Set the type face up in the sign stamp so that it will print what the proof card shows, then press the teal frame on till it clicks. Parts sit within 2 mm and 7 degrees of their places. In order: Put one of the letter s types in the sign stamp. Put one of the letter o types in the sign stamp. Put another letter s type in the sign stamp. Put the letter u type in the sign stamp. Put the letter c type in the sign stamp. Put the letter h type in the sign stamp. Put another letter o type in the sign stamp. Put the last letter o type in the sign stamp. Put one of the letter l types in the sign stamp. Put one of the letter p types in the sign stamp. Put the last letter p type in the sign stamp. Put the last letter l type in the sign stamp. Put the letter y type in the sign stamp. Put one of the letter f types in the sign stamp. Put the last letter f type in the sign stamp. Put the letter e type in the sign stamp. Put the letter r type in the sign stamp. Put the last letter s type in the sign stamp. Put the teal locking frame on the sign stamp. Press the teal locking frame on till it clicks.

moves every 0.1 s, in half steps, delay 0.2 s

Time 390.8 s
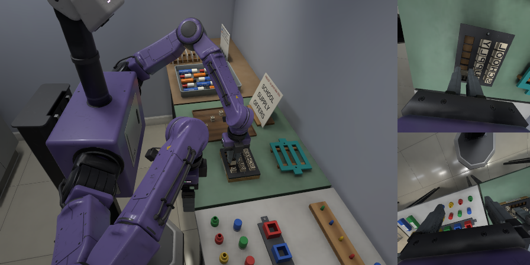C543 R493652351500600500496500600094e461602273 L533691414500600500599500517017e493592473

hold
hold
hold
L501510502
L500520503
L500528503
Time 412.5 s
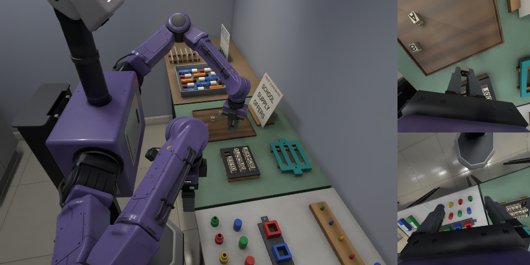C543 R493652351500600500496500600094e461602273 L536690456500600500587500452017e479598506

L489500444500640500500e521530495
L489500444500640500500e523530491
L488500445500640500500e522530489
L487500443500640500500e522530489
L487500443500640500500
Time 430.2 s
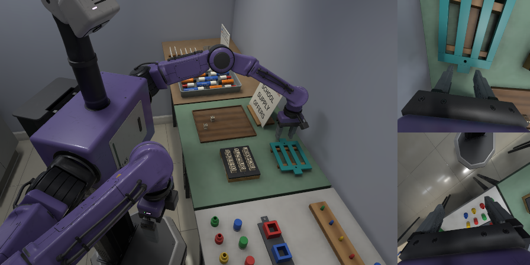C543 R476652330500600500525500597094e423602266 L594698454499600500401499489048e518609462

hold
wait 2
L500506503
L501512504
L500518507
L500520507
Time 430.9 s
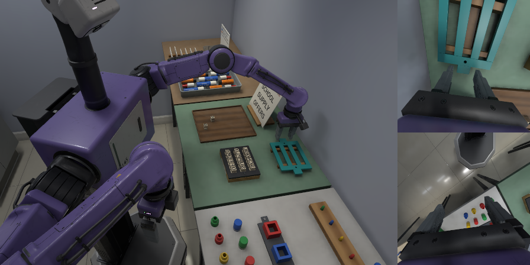C543 R476652330500600500525500597094e423602266 L594699454500600500401500489048e518609462

L499524506
L500526503
L498524501
L500518500
L500512500
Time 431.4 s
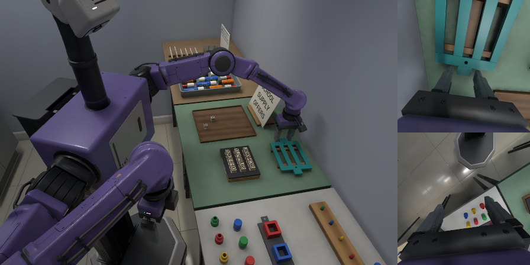C543 R476652331500600500525500597094e423602266 L594703455499600500401499489048e519612462

L500506500500500500472
hold
hold
hold
L500496500
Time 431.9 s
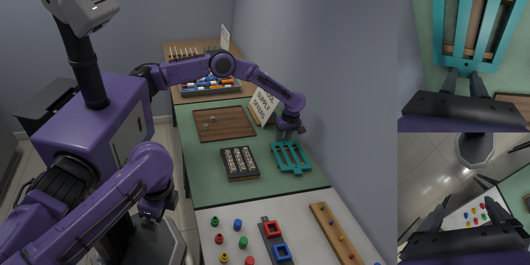C543 R476652331500600500525500597094e423602266 L594705455500600500401500489031e519613462

L500470500
L497444500
L483426497
L463426492
L426440486500498500500e455398527
L393458480500496500500e442388529
L363476472e431384527
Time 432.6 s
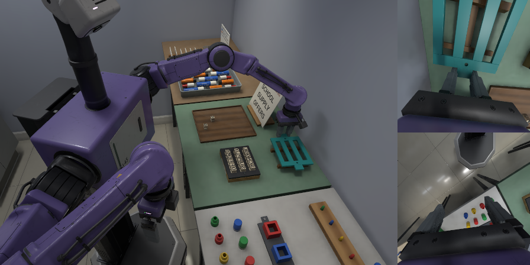C543 R476652331500600500525500597094e423602266 L592697455500600500401500490031e517605463

L343488469498496501500
L334494466498496501500
L330498468498494501500
L336500469e425420492
L347502471500494503500e432434487
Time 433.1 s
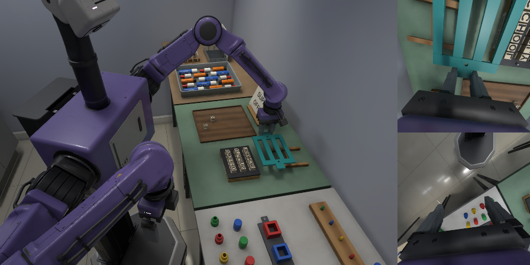C543 R476652331500600500525500597094e423602266 L568691450501600500401501487031e504584467

L376506478e447454488
L407512483e466470487
L444520491
L472524495
L489524498
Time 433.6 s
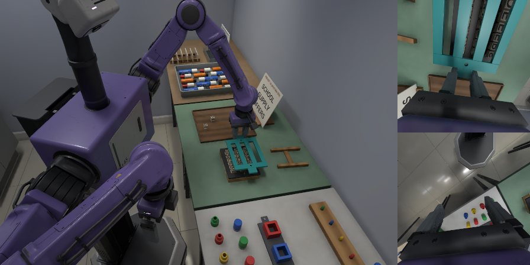C543 R476652330500600500525500597094e423602266 L541692445500600500401500484031e492571464

L497518500
L499512498
hold
hold
hold
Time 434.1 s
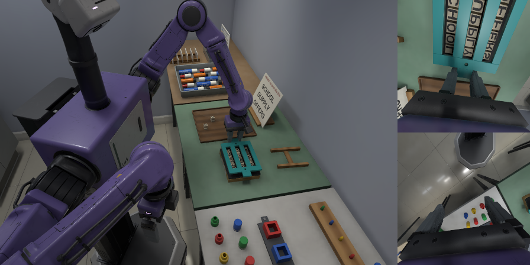C543 R476652331500600500525500597094e423602266 L538696444499600500401500484031e493572463

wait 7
L498502501
hold
L498504501
L500504500
L500506500
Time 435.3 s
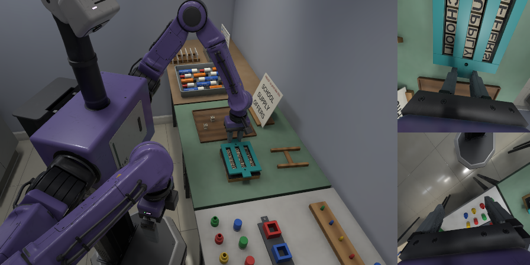C543 R476652330500600500525500597094e423602266 L537696444500600500401500484031e494572462

L500506500
L500510500
L500510500
hold
L500506500
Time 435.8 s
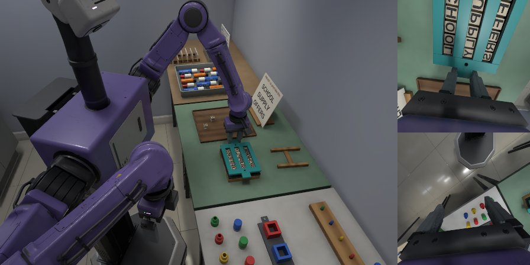C543 R476652330500600500525500597094e423602266 L537698444500600500401500484031e495573463

hold
hold
hold
L500490500502500506500
L500480500501498512500
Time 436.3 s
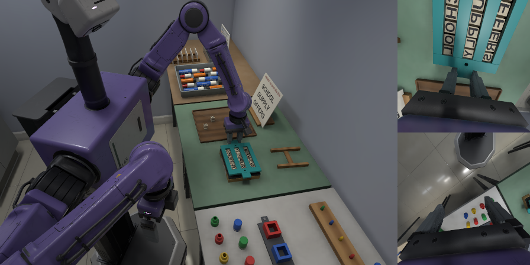C543 R476652331500600500525500597094e423602266 L537699444500600499401500484031e495573463

L502480499499500516500
L502486499497500517500
L500498500496500512500
hold
L497504500
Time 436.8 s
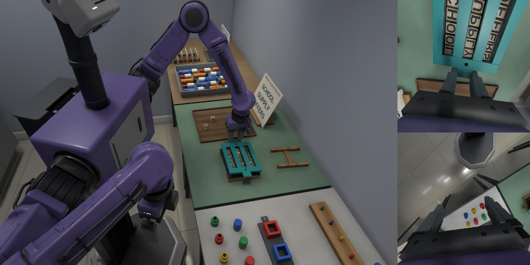C543 R476652330500600500525500597094e423602266 L538696444492600499402492484031e496574465

L494504499
hold
L497504500
L503502500
L506502501
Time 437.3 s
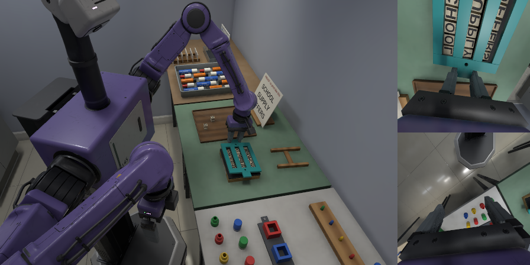C543 R476652330500600500525500597094e423602266 L537697444490599498402490483031e496575465

L506502501
L503502500
L497502500
L494502499
L494502499
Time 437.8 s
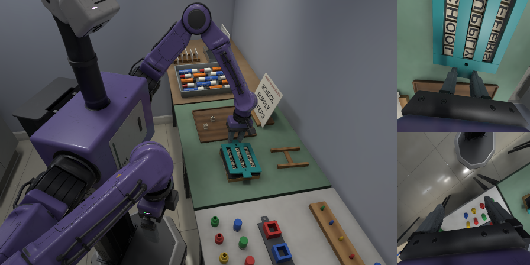C543 R476652330500600500525500597094e423602266 L538698444490599498402490484031e497575465

L496502498
L500502500
L503502500
L506504501
Le505506507
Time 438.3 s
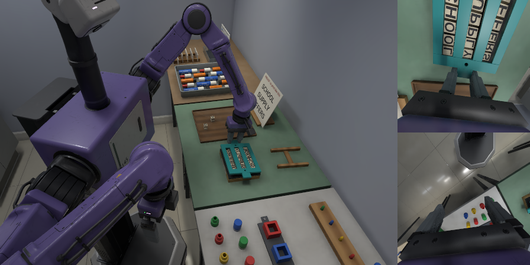C543 R476652330500600500525500597094e423602266 L537698444490599498402490483031e497575465

L499504498
L494502499
L494502499
hold
L500502500501500494500
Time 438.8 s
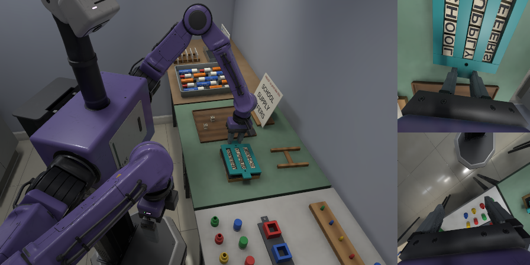C543 R476652331500600500525500597094e423602266 L537699444490599498402490484031e498576465

L503500500502500489500
L503500500501500484500
L503498500503500483500
L500498500501500487500
L500498500
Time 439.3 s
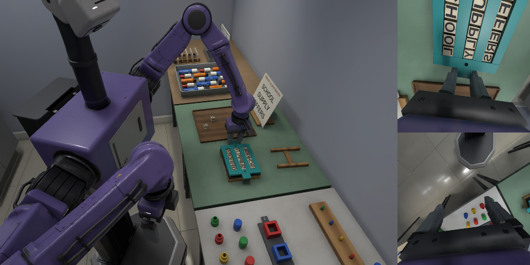C543 R476652331500600500525500597094e423602266 L537699444494600499402494483031e497575464

hold
hold
hold
L500504500
L500508500
L500512500
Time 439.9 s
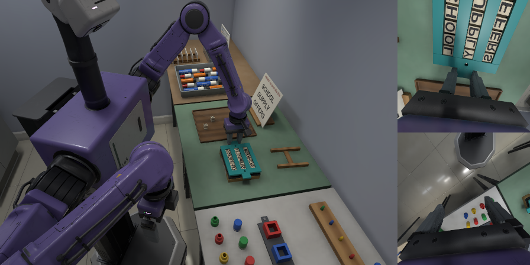C543 R476652331500600500525500597094e423602266 L537699444500600500401500483031e496573462

L500510500500500500513
L500508500
hold
hold
L500500500
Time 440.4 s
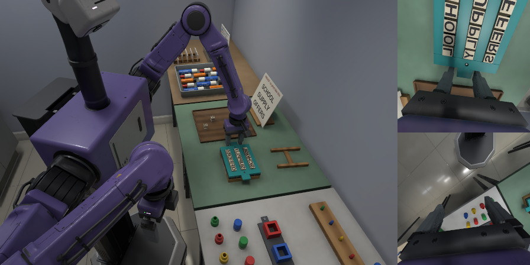C543 R476652331500600500525500597094e423602266 L537701444500600500401500483044e497574461

L500494500
L500486500
L500468500
L501454494500500500484e469478512
L504456468e477480495
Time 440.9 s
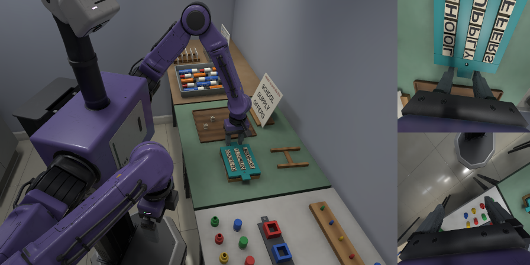C543 R476652330500600500525500597094e423602266 L537700444500600500401500483044e496574461

L508468435e494490470
L515486401e511502443
L520498383e521512429
L517508390e523518432
L514514412e521520443
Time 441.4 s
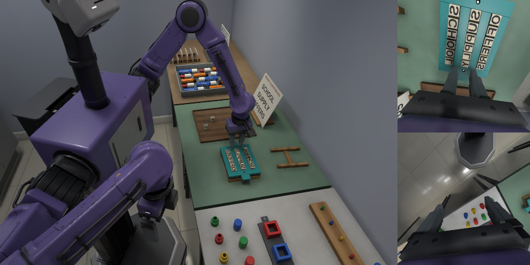C543 R476652331500600500525500597094e423602266 L539694435500600500401500483028e494571459

L508518445e518518463
L503520473e517516478
L502520489e512512489
L500518497e511510495
Le508506497
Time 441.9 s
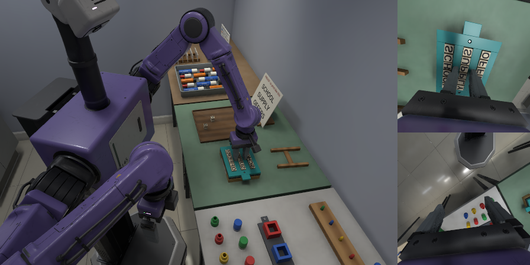C543 R476652330500600500525500597094e423602266 L541697421499600500401499483028e498575448

hold
L500506500500500500500
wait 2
L500512500
L500518500
L500522500
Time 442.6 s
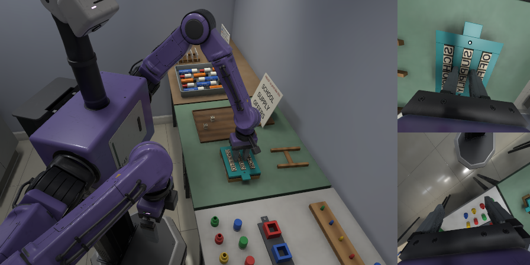C543 R476652331500600500525500597094e423602265 L541698421500600500401500483028e499576447

L500528500
L500530500
L500532500
hold
hold
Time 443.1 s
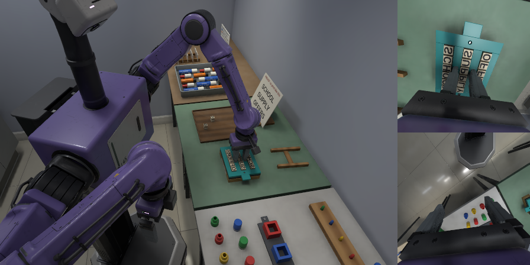C543 R475652331500600500525500597094e423602266 L541698421500600500401500483028e499576447

L507504500
hold
hold
hold
L504504499
L503502500
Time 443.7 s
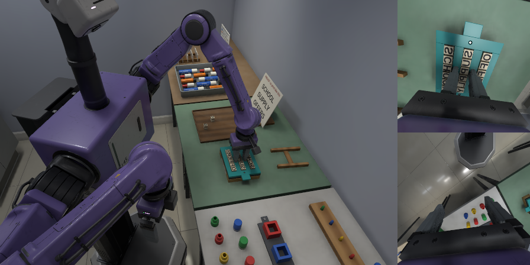C543 R476652331500600500525500597094e423602266 L541698421500600500401500483027e499576447

L503494500
L503482500
L503458500
L500432507
L502400528e448454547
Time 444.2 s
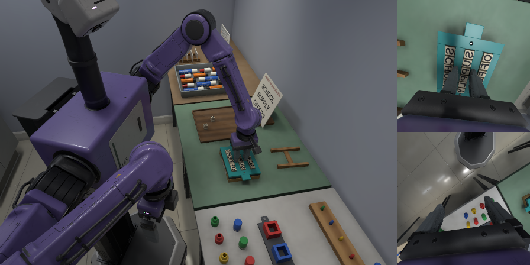C543 R476652330500600500525500597094e423602266 L542697421500600500401500483028e498575447

L507384554500500500540e437450570
L513386591500500500540e435458588
L517408620500500500540e442472595
L521442640501500502533e457488592
L520470643e473502583
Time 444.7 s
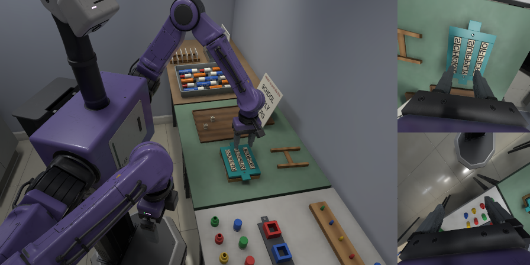C543 R476652330500600500525500597094e423602265 L544678429501600500401501483070e487566460

L518490625e484508568
L515498597
L508502560
hold
L501500512
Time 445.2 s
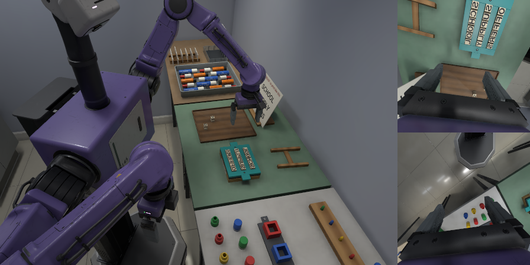C543 R476652331500600500525500597094e423602265 L547672451500600499401500483094e483567472

hold
hold
hold
hold
hold
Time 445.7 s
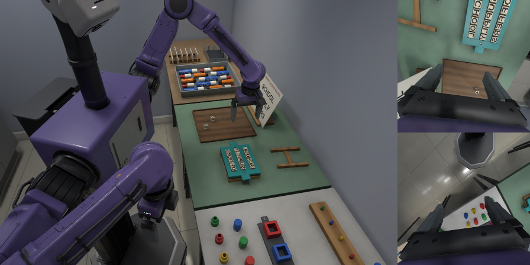C543 R476652330500600500525500597094e423602265 L547672455500600500401500483094e483567473

hold
hold
hold
hold
hold
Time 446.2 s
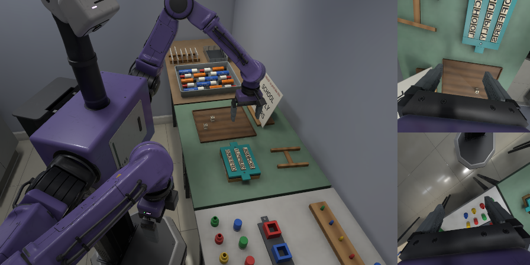C543 R476652330500600500525500597094e423602265 L547672455500600500401500483094e483567473

done
